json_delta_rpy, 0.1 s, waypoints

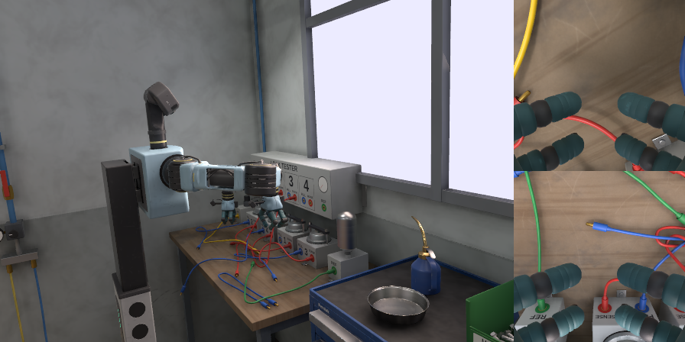R 398 -201 201, -1 0 -100, 0 100 0, 23, tips 18 -20 109, 19 20 109, -19 20 109, -19 -20 109. L 433 346 74, -3 3 -100, 52 85 0, 23, tips 19 20 109, 19 -20 109, -19 -19 109, -19 20 109. Base. Camera -250 -1458 674, 42 89 -17, 89 -44 -7

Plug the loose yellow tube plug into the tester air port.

{"right": {"position": {"x": 0.4, "y": 0.1, "z": -0.2}, "rotation": {"roll": -0.1, "pitch": -0.1, "yaw": -0.4}, "thumb": {"thumb_x": 0.0, "thumb_y": 0.0, "thumb_z": 0.1}, "index": {"index_x": 0.0, "index_y": 0.6, "index_z": 0.2}, "middle": {"middle_x": 0.0, "middle_y": -0.1, "middle_z": 0.0}, "ring": {"ring_x": 0.0, "ring_y": -0.5, "ring_z": 0.2}}, "left": {"position": {"x": -64.1, "y": -64.1, "z": -15.6}, "rotation": {"roll": -1.5, "pitch": -1.6, "yaw": -23.1}, "thumb": {"thumb_x": 0.0, "thumb_y": -0.2, "thumb_z": -0.1}, "index": {"index_x": 0.0, "index_y": -0.3, "index_z": -0.6}, "middle": {"middle_x": 0.0, "middle_y": -0.9, "middle_z": 0.1}, "ring": {"ring_x": 0.0, "ring_y": 0.5, "ring_z": 0.1}}, "base": {"forward": 0.2, "left": 0.0, "turn_left": 0.0}}
